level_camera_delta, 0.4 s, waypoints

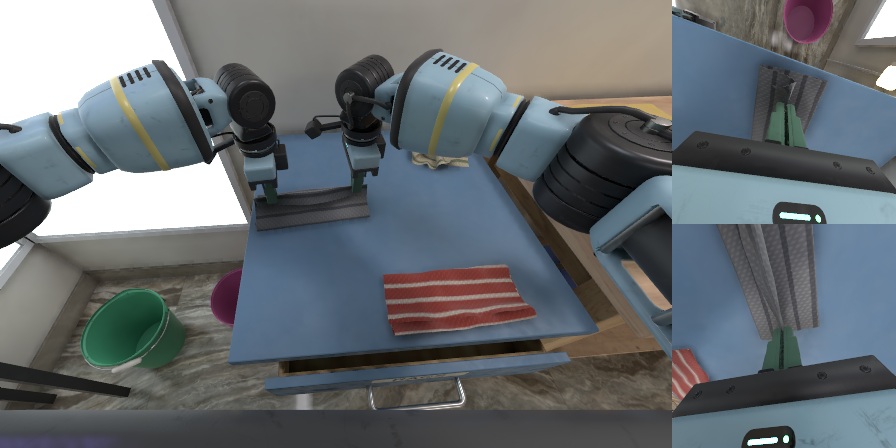R 44 391 413, 0 100 2, -16 -2 99, 2. L -134 392 382, 0 100 1, -17 -1 99, 2. Base. Head 0 52. Camera 571, 0 79 62, 100 0 0

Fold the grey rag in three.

R497533518503500500501 L497533518503500500502 B500500500
